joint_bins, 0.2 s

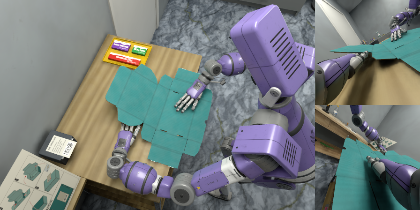R joints 28 46 -26 122 72 -50 -39, 378 -86 820, 12 28 -95, 34 89 30, 30, tips 55 104 75, 27 143 97, 5 155 100, -17 146 96. L joints 68 36 -27 56 107 -77 -81, 574 212 848, 8 -45 -89, -29 85 -45, 29, tips 55 -104 74, 26 -143 97, 5 -153 102, -18 -145 97. Torso joints 421. Base. Camera 265 554 1994, 20 -43 -88, -92 -40 -2

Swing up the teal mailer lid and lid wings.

128 128 128 127 129 128 127 40 128 128 128 128 128 128 128 128 128 127 128 127 139 130 125 127 132 105 143 81 128 128 128 128 128 128 128 128 128 128 128 128 128 128 128 128
